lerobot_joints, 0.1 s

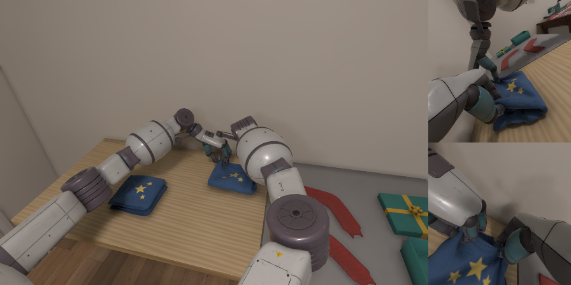R joints 133 16 -101 54 80 -62 43, 1034 -52 66, -11 0 -99, 99 0 -11, 0, tips 16 55 150, 31 67 154, 6 72 155. L joints 116 16 -59 38 104 -73 -62, 1012 59 64, 5 -20 -98, -24 95 -21, 0, tips 22 -53 150, 27 -74 154, 5 -70 153. Torso joints 270. Camera 226 -302 752, 75 37 -56, 42 -91 -4
{"right_j1.pos": 133.1, "right_j2.pos": 16.0, "right_j3.pos": -101.4, "right_j4.pos": 53.7, "right_j5.pos": 80.3, "right_j6.pos": -62.0, "right_j7.pos": 42.9, "right_grip.pos": 0, "right_thumb_x.pos": 16.3, "right_thumb_y.pos": 54.6, "right_thumb_z.pos": 150.4, "right_index_x.pos": 31.2, "right_index_y.pos": 66.9, "right_index_z.pos": 154.5, "right_middle_x.pos": 6.1, "right_middle_y.pos": 72.0, "right_middle_z.pos": 155.3, "left_j1.pos": 116.1, "left_j2.pos": 16.4, "left_j3.pos": -59.3, "left_j4.pos": 38.2, "left_j5.pos": 104.3, "left_j6.pos": -72.9, "left_j7.pos": -62.1, "left_grip.pos": 0, "left_thumb_x.pos": 22.4, "left_thumb_y.pos": -52.7, "left_thumb_z.pos": 149.9, "left_index_x.pos": 26.7, "left_index_y.pos": -74.0, "left_index_z.pos": 154.4, "left_middle_x.pos": 5.3, "left_middle_y.pos": -70.4, "left_middle_z.pos": 153.2, "t1.pos": 270.4}

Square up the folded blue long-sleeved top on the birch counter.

{"right_j1.pos": 132.3, "right_j2.pos": 15.2, "right_j3.pos": -101.0, "right_j4.pos": 51.9, "right_j5.pos": 80.6, "right_j6.pos": -61.9, "right_j7.pos": 41.8, "right_grip.pos": 0, "right_thumb_x.pos": 25.4, "right_thumb_y.pos": 84.6, "right_thumb_z.pos": 135.4, "right_index_x.pos": 28.6, "right_index_y.pos": 43.7, "right_index_z.pos": 143.2, "right_middle_x.pos": 6.8, "right_middle_y.pos": 56.8, "right_middle_z.pos": 148.6, "left_j1.pos": 116.4, "left_j2.pos": 15.3, "left_j3.pos": -59.8, "left_j4.pos": 35.9, "left_j5.pos": 103.6, "left_j6.pos": -73.5, "left_j7.pos": -62.9, "left_grip.pos": 0, "left_thumb_x.pos": 26.4, "left_thumb_y.pos": -79.8, "left_thumb_z.pos": 136.8, "left_index_x.pos": 28.9, "left_index_y.pos": -48.7, "left_index_z.pos": 143.9, "left_middle_x.pos": 6.2, "left_middle_y.pos": -62.0, "left_middle_z.pos": 148.7, "t1.pos": 270.3}
